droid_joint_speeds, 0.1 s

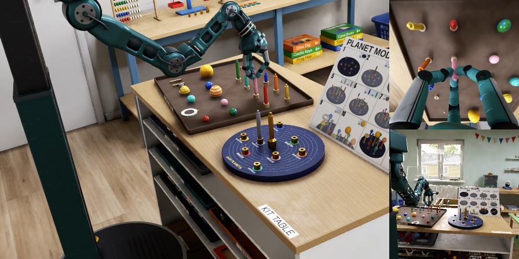R joints -4 42 83 -23 -91 -151, 627 0 99, 0 0 -100, -85 53 0, 6, tips 0 -10 151, 11 7 152, -9 5 151. Torso joints 602. Base. Camera -9 -1519 755, 22 86 -46, 94 -31 -12

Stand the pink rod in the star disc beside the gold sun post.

[0.06, 0.10, 0.21, 0.03, -0.27, -0.16, 0.96, 0.000, 0.000, 0.000, 0.000, 0.000, 0.000, 0.000, 0.000, 0.000, 0.000, 0.000, 0.000, 0.00]
